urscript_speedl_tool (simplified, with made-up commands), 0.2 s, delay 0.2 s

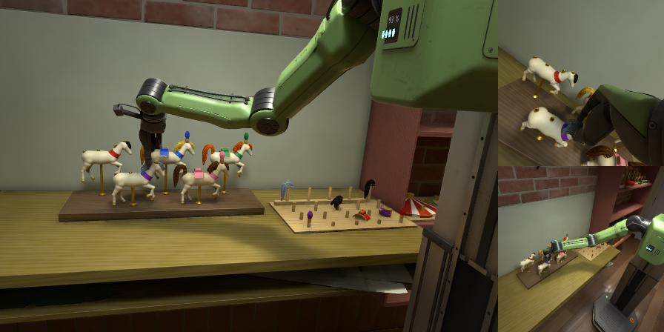R -270 249 981, -1 100 8, -25 -8 96, 9, tips 15 28 124, 16 61 125, 7 43 73, -10 40 64. Base. Camera 412, 2 25 97, 100 -7 0

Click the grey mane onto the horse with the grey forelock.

speedl(in_tool([-0.008, 0.011, 0.058, 0.03, 0.02, -0.01]), a=5)
rq_move(255)
set_thumb([0.000, 0.000, 0.000])
set_index([0.000, 0.000, 0.000])
set_middle([0.000, 0.000, -0.006])
set_ring([0.000, 0.000, -0.006])
set_base([0.000, 0.000, 0.00])
